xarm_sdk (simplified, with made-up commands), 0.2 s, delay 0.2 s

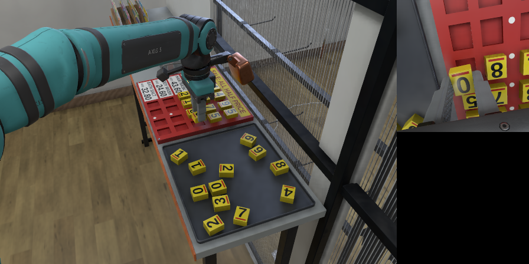R 421 620 53, 0 0 -100, -39 92 0, 27. Camera 449 -105 606, -3 76 -65, 100 1 -4
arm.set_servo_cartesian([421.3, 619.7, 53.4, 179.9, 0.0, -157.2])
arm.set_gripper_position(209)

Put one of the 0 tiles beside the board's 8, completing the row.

arm.set_servo_cartesian([417.7, 624.7, 39.4, 179.7, -0.2, -161.2])
arm.set_gripper_position(0)
